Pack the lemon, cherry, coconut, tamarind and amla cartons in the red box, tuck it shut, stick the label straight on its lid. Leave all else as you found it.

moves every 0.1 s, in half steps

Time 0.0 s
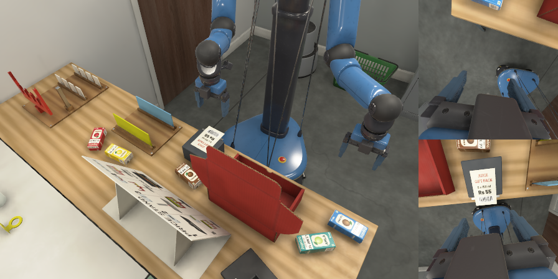C549 R492682444500600500416500554094e505646519 L609699394500600500416500554094e605653473

R500500500500500500497
R482502518496496500500
R452504548490490499500
R432506569486488500497
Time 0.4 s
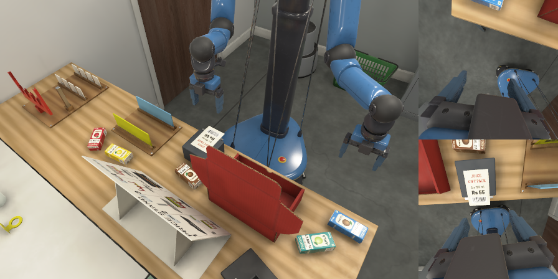C549 R486683451500600495413503550088e504649525 L609700394500600500416500554094e605653473

R429506575488488501500
R429506575490490501497
R428506573492492503500
R430506571494492503497
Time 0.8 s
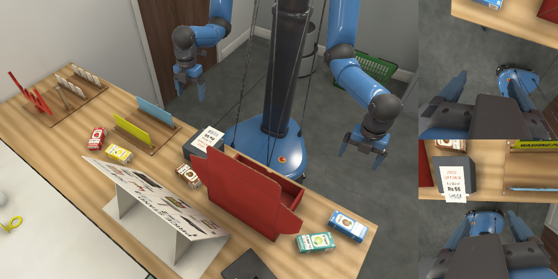C549 R470684467500599488410505543082e502655540 L609699394500600500416500554094e605653473

R430506571496492502500
R428506573497494504497
R427508576497496504500
R428508573497496504497
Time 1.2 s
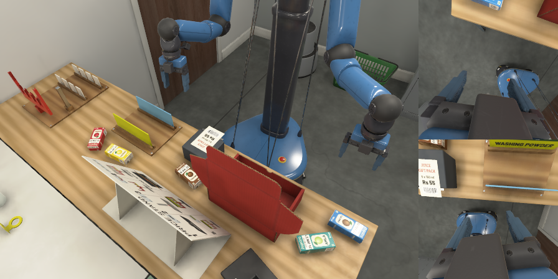C549 R454686483498599484408505539076e501657550 L609699394500600500416500554094e605653473

R428506573
R428506573499498504497
R428506573499498504500
R428506573499498504497
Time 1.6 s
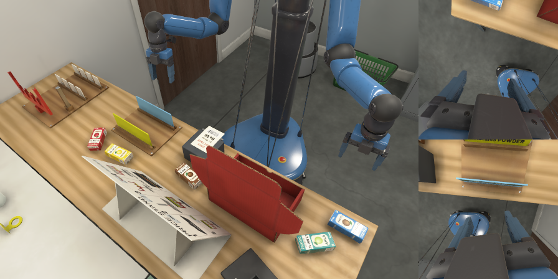C549 R439687500496598482407503537070e500658555 L609699394500600500416500554094e605653473

R428506573499496504500
R427506576500496504500
R429506575500498504500
R428506573500496504500
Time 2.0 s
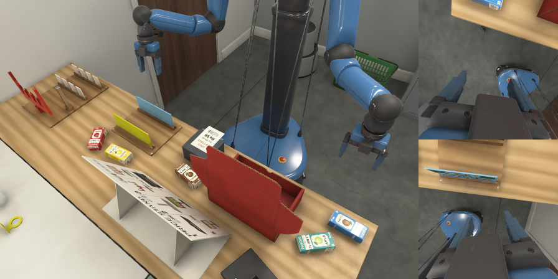C549 R423689516495598481406502534070e496657557 L609699394500600500416500554094e605653473

R428508573500494504500
R428506573500494502497
R428506573500494502497
R448504555500494502497
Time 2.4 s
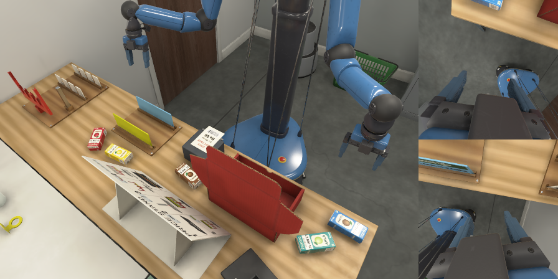C549 R408690532494598480404500529069e487655559 L609699394500600500416500554094e605653473

R479500523
R496498502
L502500500
hold
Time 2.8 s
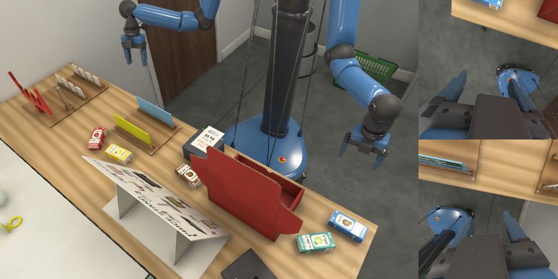C549 R407690533494598480404500528067e485655560 L609699394500600500416500554094e605653473

R500500500
hold
hold
hold
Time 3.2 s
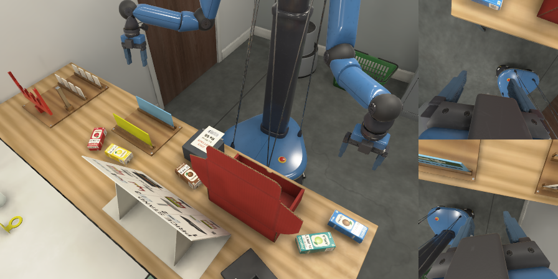C549 R407690534494598480404500528067e485655560 L609699394500600500416500554094e605653473

hold
B502500502
B506500507
B513501514
B519501521
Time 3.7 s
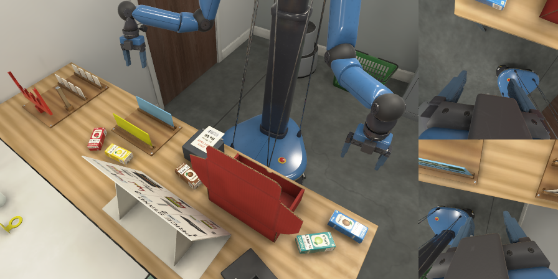C549 R406690528494598480404500526067e484655556 L612699393500600500415500552094e605653471

B525502527
B529502532
B532503536
B534503539
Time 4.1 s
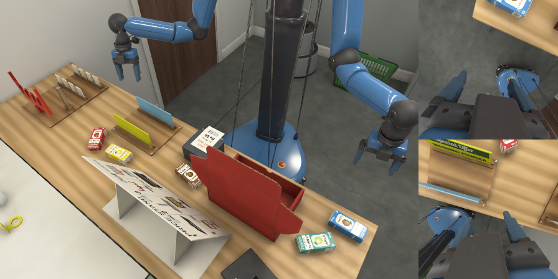C549 R403690501497598480401500517067e478655537 L620699386500600500410500544094e607653464

B535503540
B534503539
B532503537
B530502534
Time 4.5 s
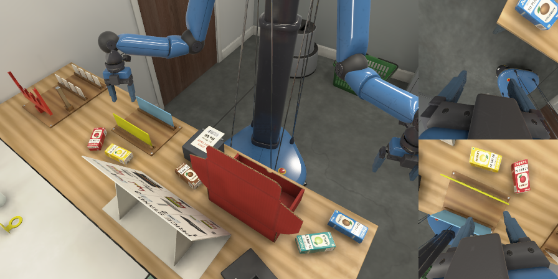C549 R404690468499598480400500505067e474655513 L633699380500600500406500533094e611653456

B527502531
B522502525
B517501519
B511500512
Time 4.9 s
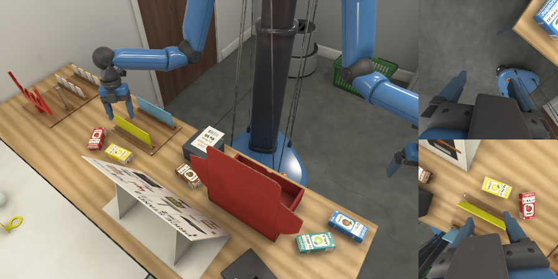C549 R406690446501598480400500497067e473655496 L642700376500600500403500525094e614653451

hold
hold
hold
hold
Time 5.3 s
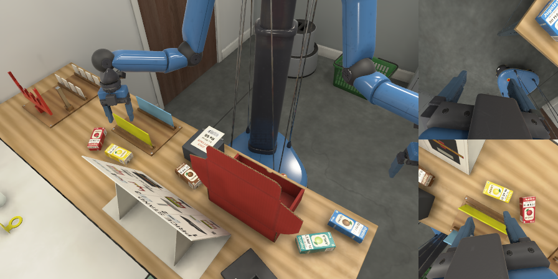C549 R406690445501598479400500497067e473655495 L643699377500600500403500524094e614653450

hold
hold
hold
hold
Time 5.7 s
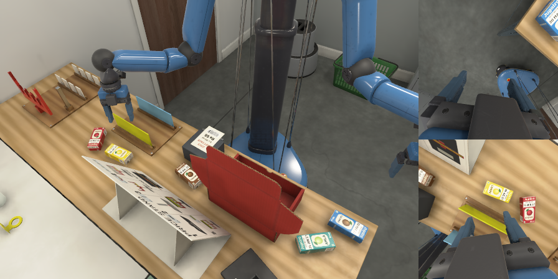C549 R406690444501598480400500497067e473655495 L643700377500600500403500524094e614653450

hold
hold
R467512512 L474500489498486498497
R436524524 L450504474494470499500
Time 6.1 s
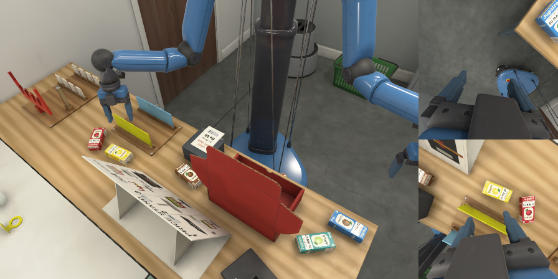C549 R404691446501598479400500496067e471654494 L641699376500600499402501520094e613653450

R423530528 L440504469492464499500
R421530528 L440502469494464497500
R423528528 L440502471494466497500
R425526529 L442502471492466499500
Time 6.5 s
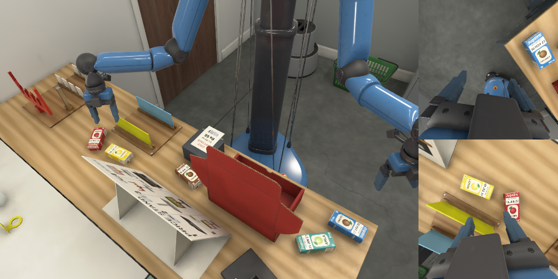C549 R387698452501598479400501496067e460650493 L628700369504600495400503493094e609653450

R427526529 L444504471492466499500
R431524527 L444504471492464499500
R458514515 L442502471492464499497
R485504506 L442502471494466499500
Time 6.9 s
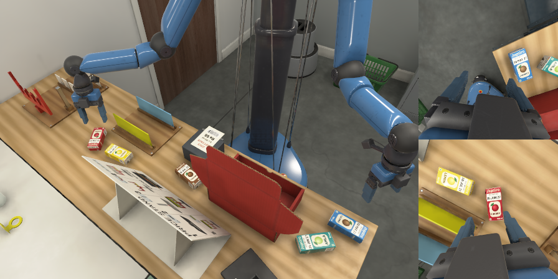C549 R373703457501598479400501496067e449644493 L615701363507599490406503467088e604652448

L444504471494466499497
R502498500 L444504471492464499500
L444502471492464499497
L444502473494466497500
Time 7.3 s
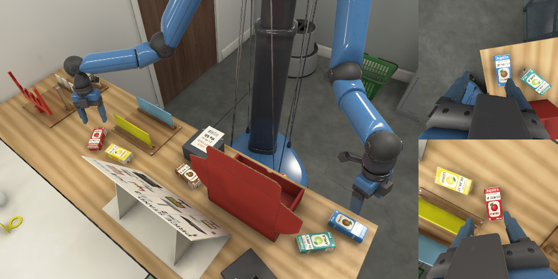C549 R373703457501598479400500496067e449644493 L602702356511599487418502443082e600651443

L442502473494466497497
L446502474492468499500
L468502484494480501497
L489500495498492500500
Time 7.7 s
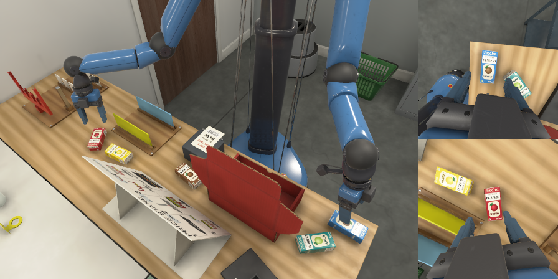C549 R373703457501598479400500497067e449644493 L592703351516598486432500426076e595648439

L500498500500498500497
hold
L502500500500502500497
L500500500
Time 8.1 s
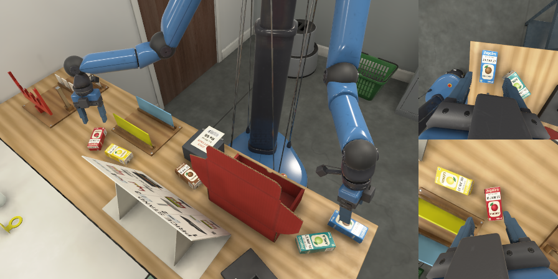C549 R373703457501598479400500496067e449644493 L592703351516598486433500426070e595648438

R491522495498504500500 L503522496500496502497
R476560485498510500500 L509562489500488502500
R473584479500510500500 L514586486500488500497
R485588478 L515588488
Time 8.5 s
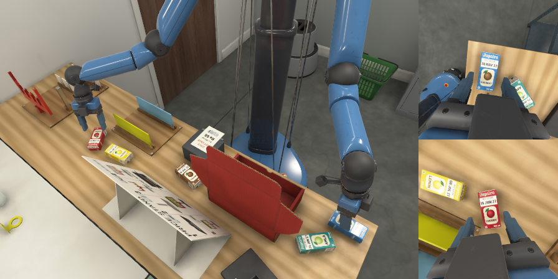C549 R369714454500598479400500502067e444640491 L594714349516598487437500422064e595646435

R496564484 L509562493500500500497
R499528494 L506528497
hold
hold
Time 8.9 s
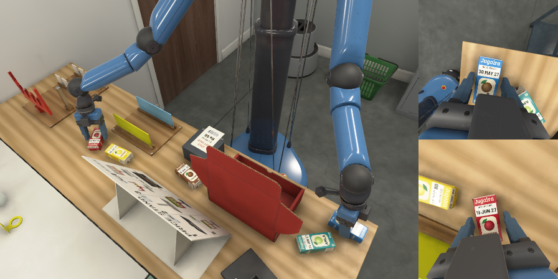C549 R369723452500598479400500502067e440636489 L595723348516598487437500422061e595644432

R502498502500500500497 L500498502498500500497
R500500500
L498500500500500500497
hold
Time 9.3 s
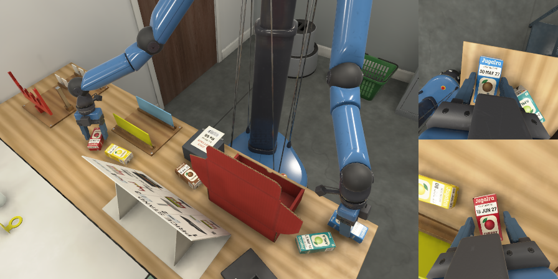C549 R369722452500598479400500502064e440636489 L595722348516598487437500422055e595645433

R500500500500500500497 L500500500500500500497
hold
R502498502500500500497 L502498500500500500497
hold
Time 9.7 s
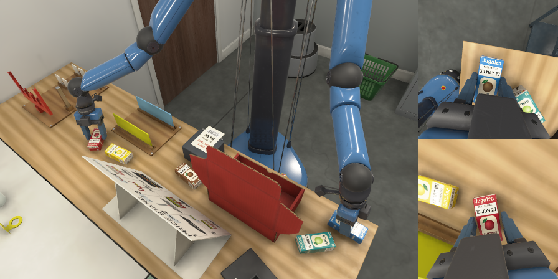C549 R369722452500598479400500502058e440636489 L595722348516598487437500422049e595645433

R500500500500500500497 L500500500500500500497
hold
R500498500500500500497
hold
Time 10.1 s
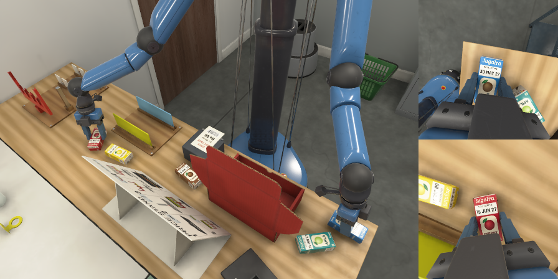C549 R369722452500598479400500502052e440636489 L595722348516598487437500422048e595645433

R500500500500500500497
hold
R500500500500500500497
hold
hold
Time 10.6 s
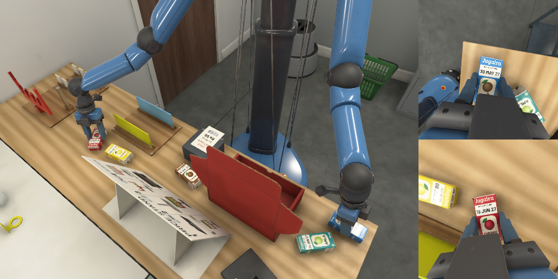C549 R369722452500598479400500502048e440636489 L595722348516598487437500422048e595645433

hold
R504458498 L494456503
R509416491 L488416503
R531408474500506500500 L482420502500512500500
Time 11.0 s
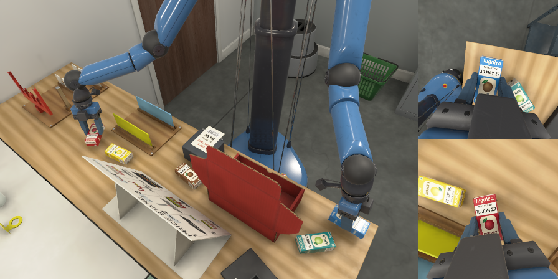C549 R370711451499598479400500503048e444640490 L593711348516598486436500423048e595646435

R559426456500512500500 L475452507500526500500
R576442444500514500500 L463470511500534500500
R581450440500512500500 L455474510500538500500
R586458443498512500500 L453476512500538500500
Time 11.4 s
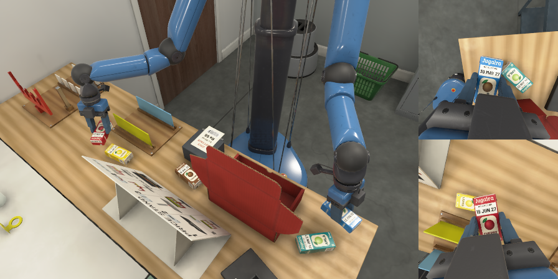C549 R387699439497598479401499512048e457648488 L585705351512598483418500442048e593648439

R591466451498512498500 L451476512500538500500
R598474458500512498500 L451474514500538500500
R602480459500514498500 L451474514500536500500
R604486463500516500500 L453476514502536500500
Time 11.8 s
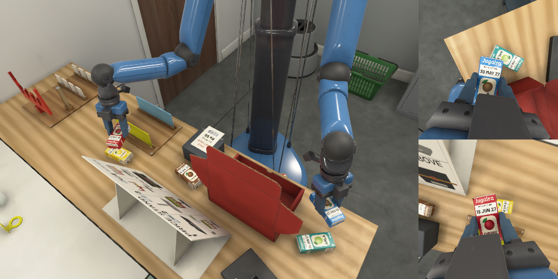C549 R408694429495598480403500523048e471653489 L574700354507598480405500467048e591649442

R605488467500518500500 L453478512502538500500
R605492469498516498500 L455480512500538502500
R603494469498514498500 L457482511500536502500
R605496471500514498500 L457484511500536500500
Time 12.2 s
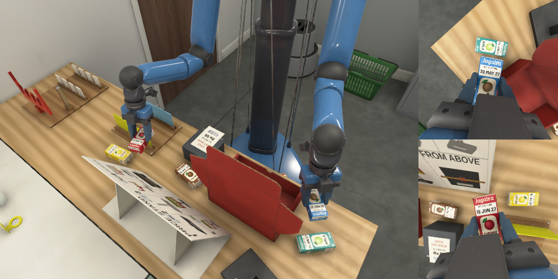C549 R431693422492598480406500535048e483657493 L564696356501598480400500495048e589650443

R605496473500514498500 L459486511500538500500
R605494471500512500500 L455490512500538500500
R603494471500512500500 L447490513500538500500
R605496471500514498500 L443496513500538500500
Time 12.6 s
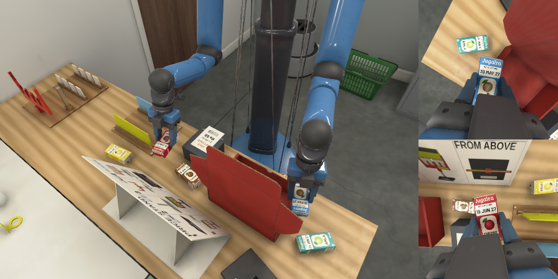C549 R454692416490598481410499544048e491658496 L553694359495598480403500525048e586649444

R605496471500514498500 L439502514500536500500
R603494471500514498500 L443510513500536502500
R605494473500514498500 L447516513500538502500
R605496471498512500500 L449520510500538500500
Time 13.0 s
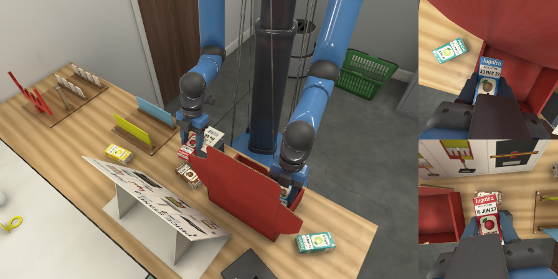C549 R477691409488598483416499554048e495658495 L541697362490598483414500551048e583648443

R605496471498512500500 L453518508500534500500
R605494471500514498500 L468510506500522500500
R600494474500514498500
R564496482
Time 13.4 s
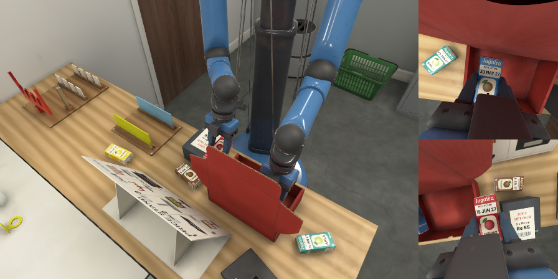C549 R498690403486598483421500562048e498657490 L535699362488598484422500562048e580647442

R524498495 L502498502498500502500
R502498500500500498500
L498498502500500500500
hold
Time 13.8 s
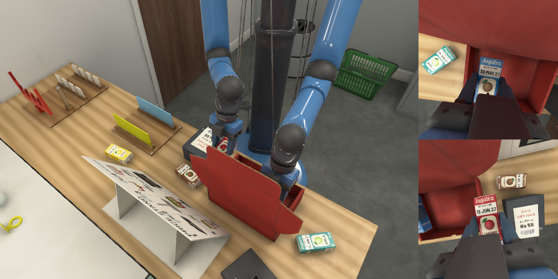C549 R499690403487598483421500562048e499657489 L535699362487598484422500562048e581648442

hold
hold
L495532495
L491566491
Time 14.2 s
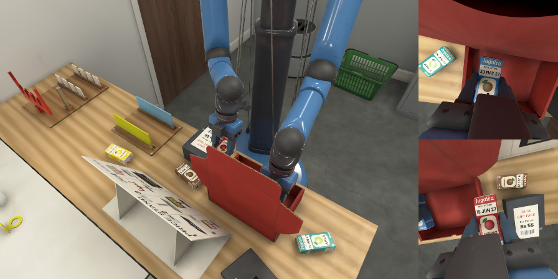C549 R500690403487598483421500562048e499657489 L535704362487598484422500562048e580647442

L491576495
L496572497
L500560500
L502546502498498500509
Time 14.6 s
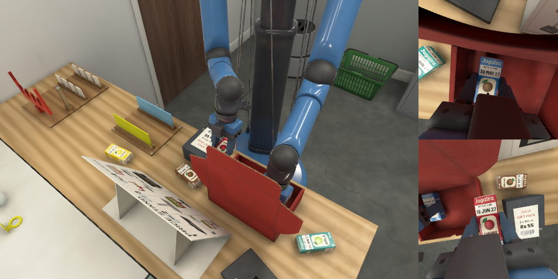C549 R499690403487598483421500562048e499657489 L534719361487598484421500562048e579646440

L500524502
L500504502500500500500
L500496500
hold
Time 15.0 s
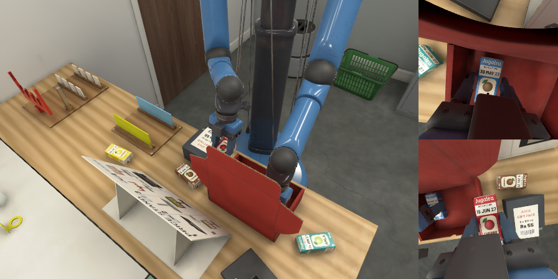C549 R499690403487598483421500562048e499657489 L534721361487598484421500562057e578645439

hold
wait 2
R512514468 L500456500
R524530435 L506416501
R529534422 L531414502
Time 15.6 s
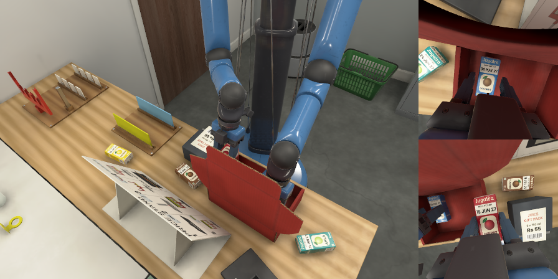C549 R502694396487598483421500562048e500655483 L534712361487598483421500562057e579646441

R527538424 L561434505
R523550439500500500500 L583452506
R517562460 L590466509
R510572481 L559482507
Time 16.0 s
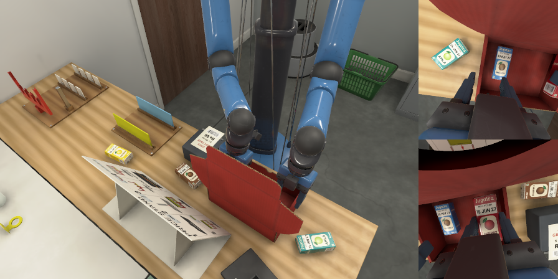C549 R506705382487598484421499562048e502651471 L550701362487598484421500562057e587651446

R503578496 L521494504
R498566500
R498550500500500498509
R500528500
